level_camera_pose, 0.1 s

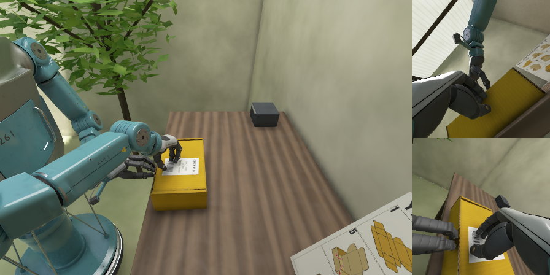R -117 465 477, 4 100 6, 53 -7 85, 27, tips 15 25 125, 21 67 126, 4 67 125. L -179 501 472, 94 34 5, -34 94 -2, 14, tips 15 -33 125, 21 -63 125, 4 -61 125. Base. Camera 562, 1 60 80, 100 -1 0
R471616369504600506553493585027t500500500i500500500m500500500 L455625368594534505466594498014t500500500i500500500m500500500 B500500500

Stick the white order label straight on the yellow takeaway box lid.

R471612367504600506553493585033t500495500i500506500m500506500 L452620368594534505466594498021t500506499i499494500m500494500
